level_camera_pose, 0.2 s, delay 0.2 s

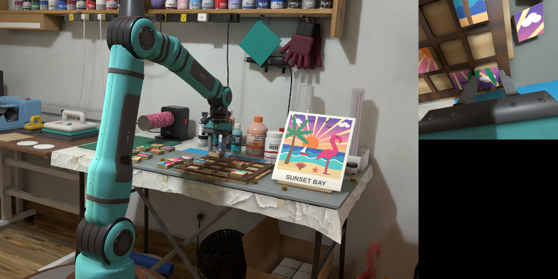R 50 380 1726, 0 100 0, -88 0 47, 47. Camera 440, 1 19 98, 100 -5 0
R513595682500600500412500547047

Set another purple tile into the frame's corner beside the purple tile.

R513598682500600500412500547038
